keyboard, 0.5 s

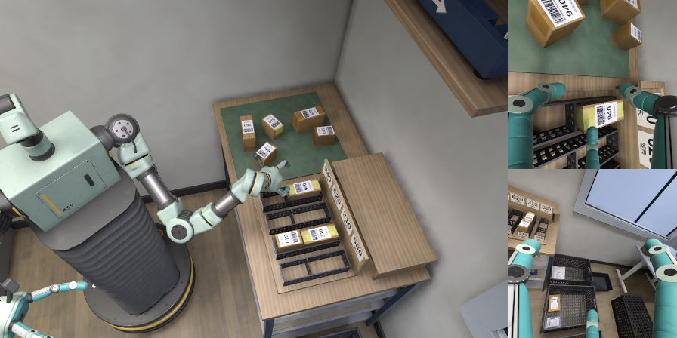R -400 834 166, 93 35 -11, -13 5 -99, 142, tips 0 -82 147, 71 41 147, -71 41 147. L 93 1169 752, 45 70 55, 46 -71 53, 81, tips 0 48 147, 42 -24 147, -42 -24 147. Base. Camera 1317, -1 83 56, 100 1 0

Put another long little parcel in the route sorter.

L> a45 r4 w104 q17 l1 x1
